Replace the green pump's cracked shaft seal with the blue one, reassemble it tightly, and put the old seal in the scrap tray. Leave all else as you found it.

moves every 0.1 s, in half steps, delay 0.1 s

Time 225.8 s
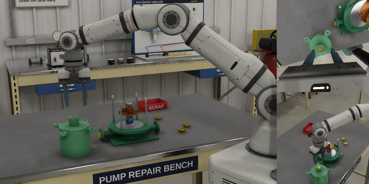C513 R441590590501600500598499520054e529513565

R494534496500476502500
hold
R502502500
hold
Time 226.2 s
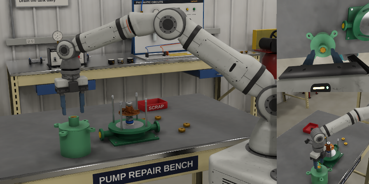C513 R439596589500600500594500535054e526516564

R500500500500500500500
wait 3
R500514500
R500528498
R500536498
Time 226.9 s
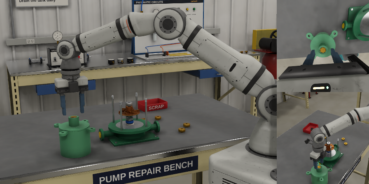C513 R439597589500600500594500535054e526516564

R500534500
R502532500
R502528500
R500516500
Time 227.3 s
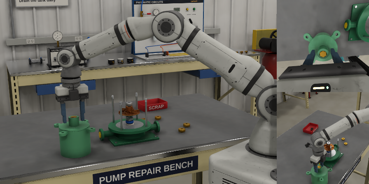C513 R439605588500600500594500535054e524519565

hold
hold
R500500500500500500472
hold
hold
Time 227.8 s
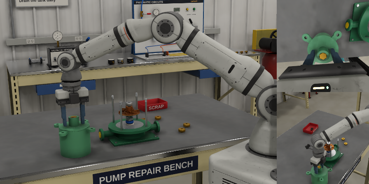C513 R439607589500600500594500535049e524519565

hold
R500498498
hold
hold
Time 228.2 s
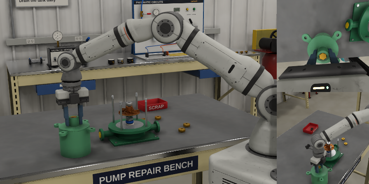C513 R439607589500600500594500535038e524519565

hold
R500476500
R504450502
R512414510
R527388519
R537380531
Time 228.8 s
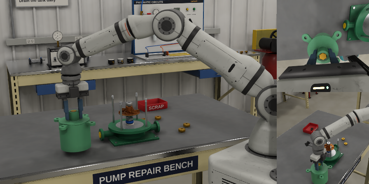C513 R440598589501600500594499535038e526516564

R548386538
R556392542
R560394546
R568404551
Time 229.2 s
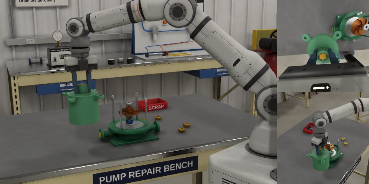C513 R451573598500600500593500536038e539503567

R576416559
R585434567
R591450570
R595470574
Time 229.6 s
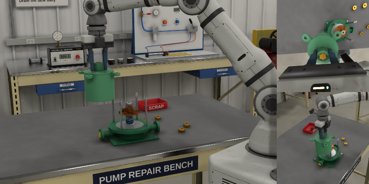C513 R464559609500600500593500536038e548497569

R597486574
R587506567
R570526553
R539544528
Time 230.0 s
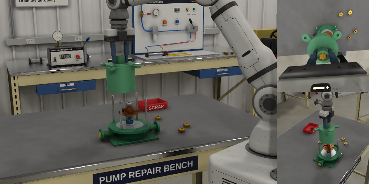C513 R483557625500600500593500536038e560491572

R514556509
R500562498
R500562498
R500560498
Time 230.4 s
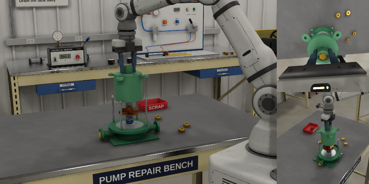C513 R488569629500600500594500535038e561491574

R502558498
R500552498
R502540498
R502522498
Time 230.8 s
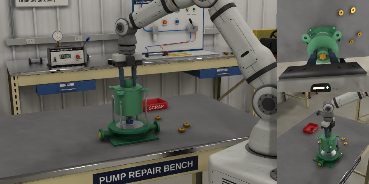C513 R488584629500600500594500535038e558493577

hold
hold
hold
hold
R502500498
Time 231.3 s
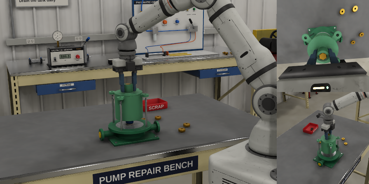C513 R488586629500600500594500535038e557494577

R502508498
R502516498
R502518500
R502518500
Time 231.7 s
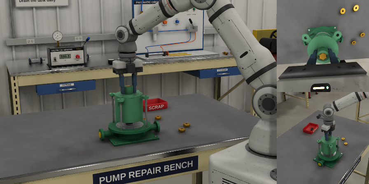C513 R488588629500600500594500535038e557494577

R502516498
R500512498
R500508498
hold
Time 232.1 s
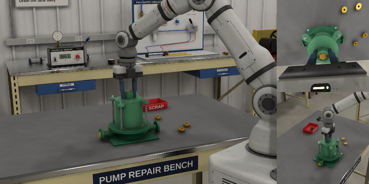C513 R488593629500600500594500535038e555496578

hold
hold
R500500500500500500516
hold
hold
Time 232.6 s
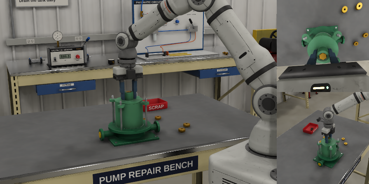C513 R488594629500600500594500535040e555496578

hold
R502498498
R502478498
R502452502
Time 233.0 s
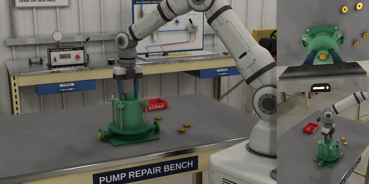C513 R488593629500600500594500535054e556495578

R507434514500496500500
R513436533500494500500
R525464571500490500500
R536500603498488498500
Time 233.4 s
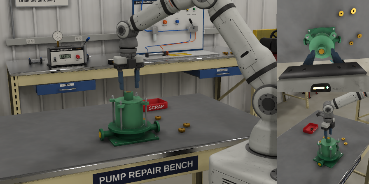C513 R490582632500600500593500537054e559493578

R541532614498488498500
R538552611500486500492
R534572597502486500500
R532588587502486500500
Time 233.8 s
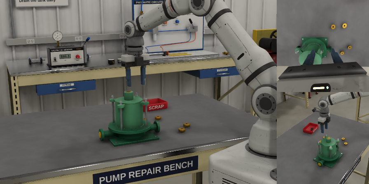C513 R498588657500600499588500547050e557504594

R525602577502488500500
R523608565500488500500
R520608551500488500500
R514602537502490500500
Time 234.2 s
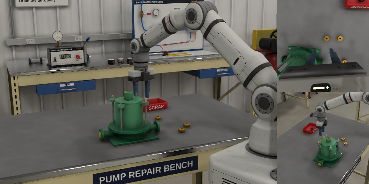C513 R502610672501600499583500555046e555517607

R507580522502492502500
R502556508
R502528502
hold
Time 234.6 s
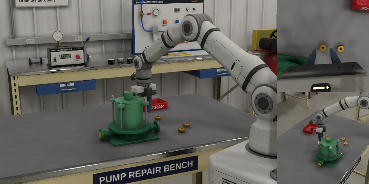C513 R504624677500600500581500559046e553524611

hold
R500498498
hold
hold
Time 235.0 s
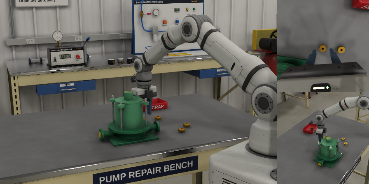C513 R504626677500600500581500559046e553524611

hold
R498512502
R496526504
R498532504
R500528500
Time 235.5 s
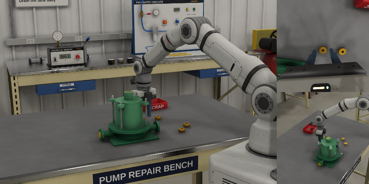C513 R503629677500600500581500559046e553526612

R500516500
R500506500
hold
R502500498500498500472
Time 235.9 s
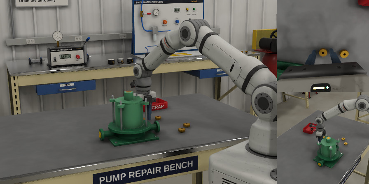C513 R503632677500600500581500559046e552528613

hold
hold
hold
R500498500
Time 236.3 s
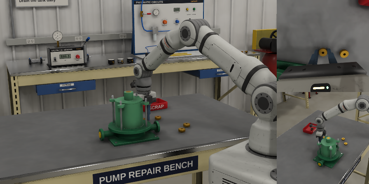C513 R503632677500600500580500560029e552528613

hold
hold
hold
R500478500500492500500
R498454498500476500500
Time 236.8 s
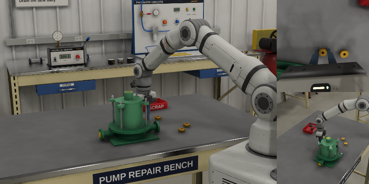C513 R503632677500600500580500560028e552528613

R494430492500446500500
R487416482500418498500
R479408473500402498500
R473406467500396500500
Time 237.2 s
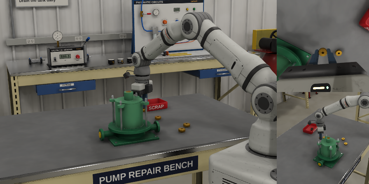C513 R501617675500600500546500589028e553521609

R470406463498392500500
R466408459498392500500
R464412455500392500500
R462418453500390500500
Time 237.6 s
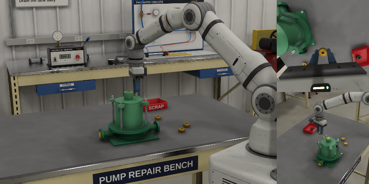C513 R495598667500600500470500595028e554513601

R458428450500390500500
R454440444500392500500
R449452438500392500500
R447462434498392500500
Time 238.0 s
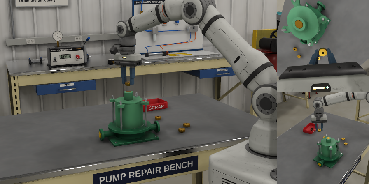C513 R486583655500600500411500546028e552507593

R441474430498392500500
R439490428500394500500
R452512440500400500500
R468530457500414500500
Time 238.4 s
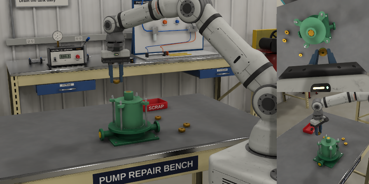C513 R474579640500600500405500470028e548505586

R485544481498446500500
R496546494498476500500
R500538500
R500526500
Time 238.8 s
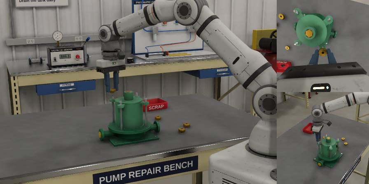C513 R471588636501600499420500440028e545507584

R500514500
hold
R500500500
hold
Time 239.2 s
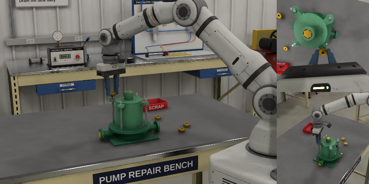C513 R471591636500600500420500440028e544508585

hold
R500504500
R500510500
R500514500
R500510500502508500500
R500504500502548500500
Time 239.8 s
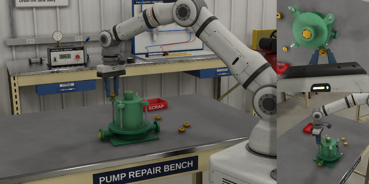C513 R471593636500600500420500440028e544508585

R500502500500592500500
R500502500500616500500
R500502500502620500500
R500502500502622500500
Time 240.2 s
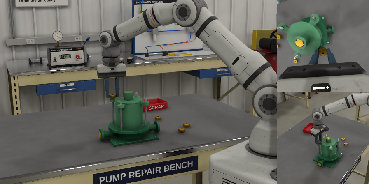C513 R472593636500600500400500490028e544508585

R500502500500622500500
R498500500500622500500
R498500500500620500500
R498500500502620500500
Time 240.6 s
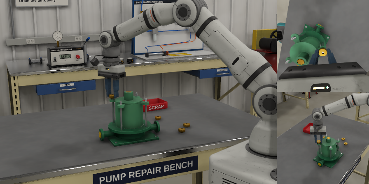C513 R472593636500600500437500578028e544508585

R498500500502622500500
R498500500502622502500
R498500500502620502500
R498500500502620500500
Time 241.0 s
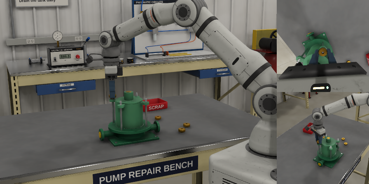C513 R472593636500600500509500600028e544508585

R498500500502620500500
R498500500502620500500
R498500500502620500500
R498500500502620500500
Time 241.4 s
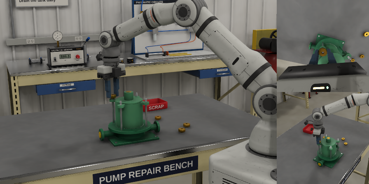C513 R472593636500600500582500558028e544508585

R498498500502620500500
R498498500502620500500
R500498500502622500500
R500498500502622500500
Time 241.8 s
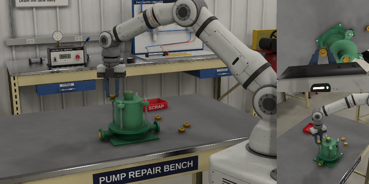C513 R472593636500600500597500475028e544508585

R500498500502620500500
R500498500502620500500
R500498500502620500500
R500498500502620500500
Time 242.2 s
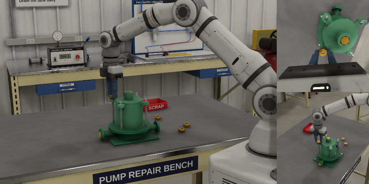C513 R472593636500600500532500405028e544508585

R500498500502612500510
R500498500502572500509
R500498500502528500500
hold
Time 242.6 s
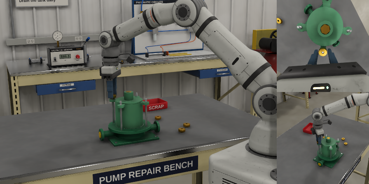C513 R471593636500600500471500404037e544508585

R500500500500492500500
R500500500500450500500
R500500500500406500500
R500498500500382500500
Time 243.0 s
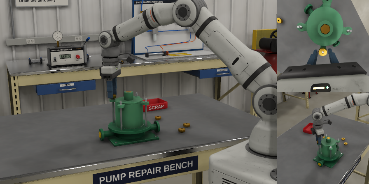C513 R471593636500600500482500402037e544508585

R500498500498376500500
R500500500498376500500
R502500500500378500500
R502500500500378500500
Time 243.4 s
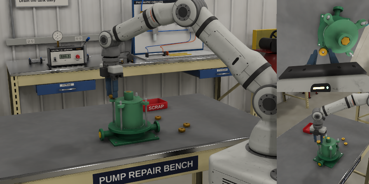C513 R471593636500600500564500423037e544508585

R500498498500376500500
R500500500500376500500
R500500500500378500500
R502500500500378498500
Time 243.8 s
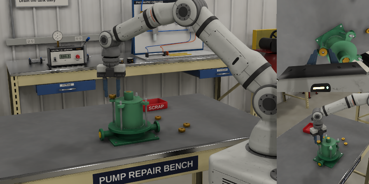C513 R471593636500600500599500513037e544508585

R500500500500376498500
R500500500500376500500
R500500500498378500500
R500498500500378500500
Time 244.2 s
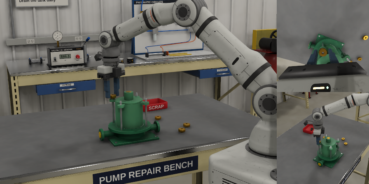C513 R471593636500600500561500579037e544508585

R500500500500376500500
R500498498500376500500
R502500500500378498500
R500500500500378500500
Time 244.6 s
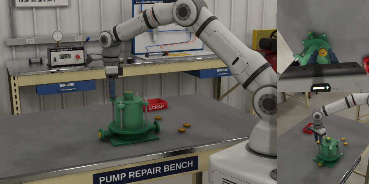C513 R471593636500600500477500597037e544508585

R500500500500376500500
R500498500500376500500
R500498500500386500481
R500500500500426500500
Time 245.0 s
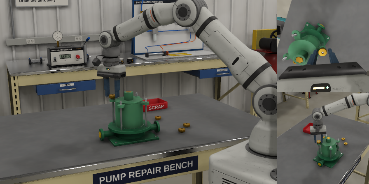C513 R471593637500600500410500543037e544508585

hold
hold
hold
hold
R500500500500546500500
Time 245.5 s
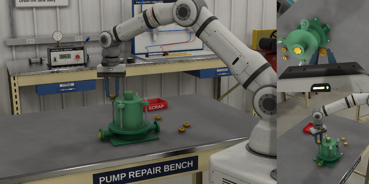C513 R472593636500600500401500512028e544508585

R500500500500590500500
R498500500500610500500
R498500500502612500500
R498500500502614500500
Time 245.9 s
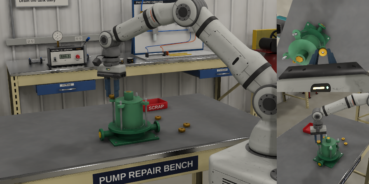C513 R472593636500600500419501559028e544508585

R498500500500614500500
R498500500500612502500
R498500500502612502500
R498500500502614500500
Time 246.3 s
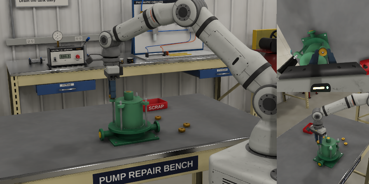C513 R472593636500600500498500600028e544508585

R498500500502614500500
R498500500502612500500
R498500500502612500500
R498500500502614500500
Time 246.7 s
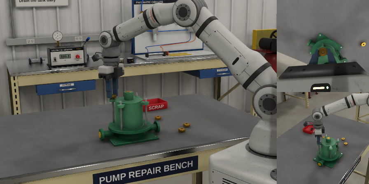C513 R472593636500600499572500569028e544508585

R498500500502614500500
R498500500502612500500
R498500500502612500500
R500500500502612500500
